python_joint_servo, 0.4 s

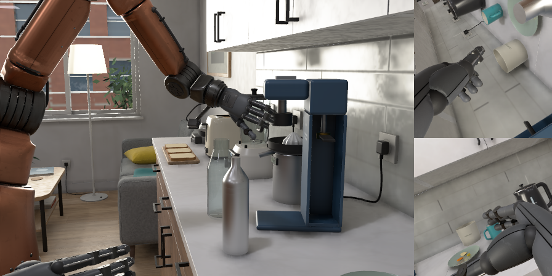R joints 6 60 -11 105 -70 -84 79, 512 -26 197, -5 99 -9, 94 8 32, 81, tips 13 -10 103, 18 89 104, 3 90 105, -11 90 102. L joints -13 28 -74 118 -54 -54 -32, 449 533 290, 52 72 -46, -81 59 1, 0, tips 54 -80 67, 19 -67 88, 4 -70 93, -11 -66 89. Torso joints 264. Camera 884 -327 417, -56 81 -17, 82 57 -1
right.servo_j([0.098, 1.047, -0.195, 1.838, -1.224, -1.462, 1.373])
right.gripper.move(0.081)
right.move_thumb(0.013, -0.010, 0.103)
right.move_index(0.018, 0.089, 0.104)
right.move_middle(0.003, 0.090, 0.105)
right.move_ring(-0.011, 0.090, 0.102)
left.servo_j([-0.223, 0.486, -1.287, 2.063, -0.950, -0.938, -0.559])
left.gripper.move(0.000)
left.move_thumb(0.054, -0.080, 0.067)
left.move_index(0.019, -0.067, 0.088)
left.move_middle(0.004, -0.070, 0.093)
left.move_ring(-0.011, -0.066, 0.089)
torso.move(0.264)

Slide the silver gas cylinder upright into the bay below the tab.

right.servo_j([0.098, 1.046, -0.195, 1.837, -1.224, -1.461, 1.375])
left.servo_j([-0.635, 0.458, -1.513, 2.277, -0.638, -0.815, -0.764])
left.move_thumb(0.054, -0.081, 0.066)
left.move_index(0.019, -0.067, 0.087)
